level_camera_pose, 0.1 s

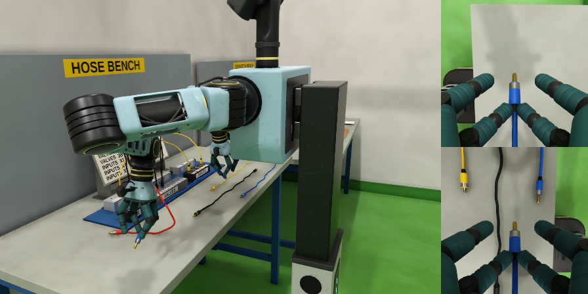R 6 437 1314, 11 97 22, 90 0 -43, 40, tips 19 -29 131, 19 28 131, -19 10 132, -19 -9 132. L -228 438 830, -10 97 -21, -90 0 43, 40, tips 19 28 131, 19 -28 131, -19 -9 132, -19 10 133. Base. Camera 574, -1 25 97, 100 2 0
R502609579511597522590500457040t500500500i500500500m500500500r500500500 L443609457490597479410500543040t500500500i500500500m500500500r500500500 B500500500

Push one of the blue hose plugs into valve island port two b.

R500598576501600500590500457040m500483492r500517492 L444598461500600501410500543040m500512495r500485494
